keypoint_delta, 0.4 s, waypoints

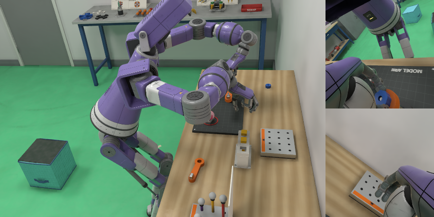R 266 799 1145, 0 100 0, 97 0 -23, 45, tips 15 17 125, 24 77 125, 6 77 126, -10 40 66. L 267 819 1465, 1 100 1, 87 -1 50, 21, tips 16 -30 124, 24 -67 125, 4 -66 124, -10 -43 56. Base. Camera 970, -6 55 83, 99 12 0

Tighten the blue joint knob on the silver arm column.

R500500499505500500497500502t500501500i500500500m501498500r500500500 L499500497498500472499499535t500501500i500499500m500499500r500500500 B500500500
